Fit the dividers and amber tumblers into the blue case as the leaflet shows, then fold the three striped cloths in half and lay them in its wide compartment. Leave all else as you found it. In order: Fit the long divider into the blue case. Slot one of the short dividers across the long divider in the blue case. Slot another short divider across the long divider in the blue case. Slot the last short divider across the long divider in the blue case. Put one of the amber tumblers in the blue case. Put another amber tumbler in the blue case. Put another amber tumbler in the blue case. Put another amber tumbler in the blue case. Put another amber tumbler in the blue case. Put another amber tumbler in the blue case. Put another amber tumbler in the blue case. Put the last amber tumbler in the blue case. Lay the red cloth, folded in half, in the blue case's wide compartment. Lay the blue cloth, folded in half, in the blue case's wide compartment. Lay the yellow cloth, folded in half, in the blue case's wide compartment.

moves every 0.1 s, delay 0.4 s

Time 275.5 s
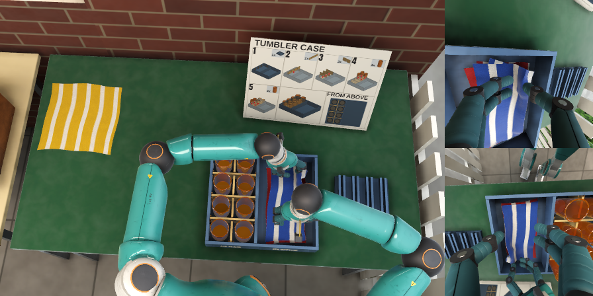C570 R546822315501600499400501504050t500466645i512533646m488533646e612774283 L550847357543590498590457496013t500513645i512484646m488483646e451794348

L509508500t500495500i500505500m500504500
L509506499t500495500i500505500m500504500
L507504499t500496500i500505500m500504500
L506503499t500497500i500505500m500504500
L504503500i500505500m500504500
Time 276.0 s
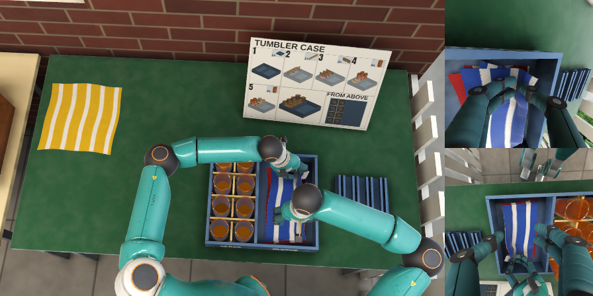C570 R546822315501600499400501504050t500466645i512533646m488533646e612774283 L554853357543590498590457496000t500506645i512490646m488489646e456797348

L503502500i500506499m500505500
Li500506499m500505500
Lm500506500
L500501500t500494497i500505498m500504498
Lt500486493i500511495m500510495
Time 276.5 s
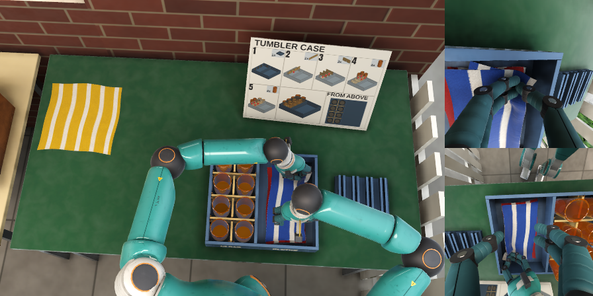C570 R546822315501600499400501504050t500466645i512533646m488533646e612774283 L558855357543590498590457496000t500503646i512494648m488493647e459798347

Lt500478487i500517491m500516491
Lt500477486i500519490m500517491
hold
hold
hold
